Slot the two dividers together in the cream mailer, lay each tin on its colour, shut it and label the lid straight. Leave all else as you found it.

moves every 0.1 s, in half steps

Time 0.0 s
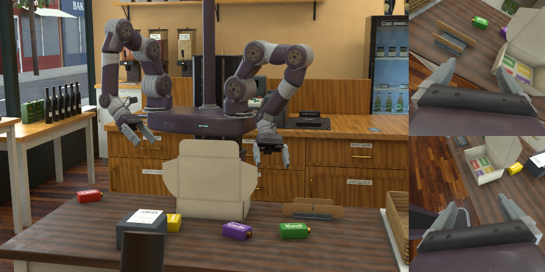C511 R445602727564563457452489413094e417498764 L559618700503560420401491490094e586523730

R499498503 L499498503
B500504502
B502513507
R504500498 L504500498 B504525514
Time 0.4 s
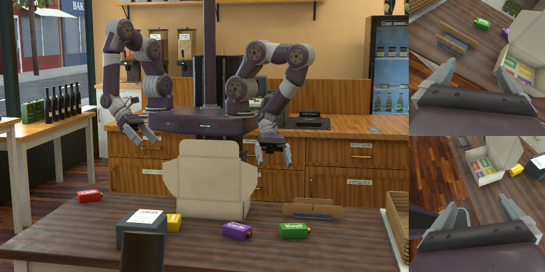C511 R448602724565563457454489412094e420498762 L563617699504559420401491488094e589523729

B504538521
B505548526
B506555530
B507560532
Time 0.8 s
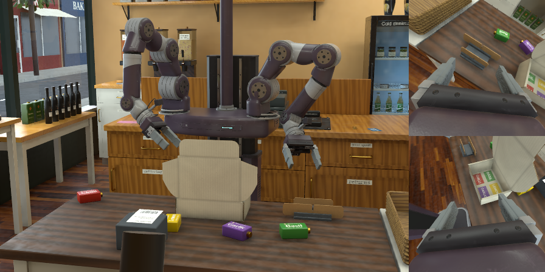C511 R475602708568563463461489408094e440498745 L591618693511560420402491480094e611523726

B507561533
B506560533
B505556531
B505549526
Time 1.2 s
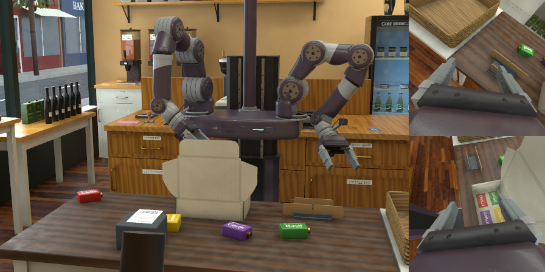C511 R506602693571563470470489405094e468498726 L623618689518560422405490471094e640523724

B505538521
B504527515
B502514508
hold
